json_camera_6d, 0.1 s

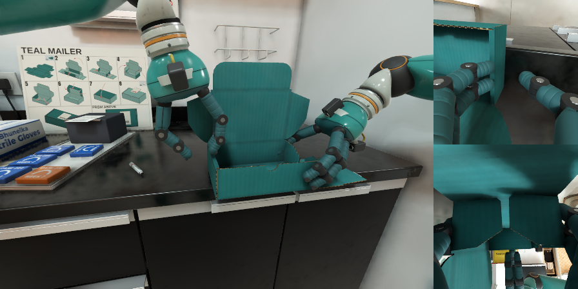R 156 35 351, -73 68 13, 15 34 -93, 106, tips 0 -62 146, 12 62 147, -12 62 147. L -30 4 300, 24 89 39, -96 29 -6, 28, tips 0 24 145, 12 -20 146, -12 -21 147. Base. Head -3 20. Camera 181, 0 -94 -34
{"right": {"position": [0.156, 0.035, 0.351], "rotation": [0.672, 0.655, 0.347, 0.149, 0.339, -0.929], "gripper": 0.106, "thumb": [0.000, -0.062, 0.146], "index": [0.012, 0.062, 0.147], "middle": [-0.012, 0.062, 0.147]}, "left": {"position": [-0.030, 0.004, 0.300], "rotation": [0.170, 0.361, -0.917, -0.955, 0.290, -0.063], "gripper": 0.028, "thumb": [0.000, 0.024, 0.145], "index": [0.012, -0.020, 0.146], "middle": [-0.012, -0.021, 0.147]}, "base": [0.000, 0.000, 0.000], "head": [-0.058, 0.351]}

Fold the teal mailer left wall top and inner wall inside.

{"right": {"position": [0.155, 0.035, 0.351], "rotation": [0.672, 0.654, 0.348, 0.151, 0.338, -0.929], "gripper": 0.092, "thumb": [0.000, -0.026, 0.145], "index": [0.012, 0.029, 0.148], "middle": [-0.012, 0.030, 0.148]}, "left": {"position": [-0.031, 0.010, 0.302], "rotation": [0.171, 0.362, -0.916, -0.959, 0.273, -0.071], "gripper": 0.030, "thumb": [0.000, 0.024, 0.145], "index": [0.012, -0.023, 0.146], "middle": [-0.012, -0.023, 0.146]}, "base": [0.000, 0.000, 0.000], "head": [-0.058, 0.351]}
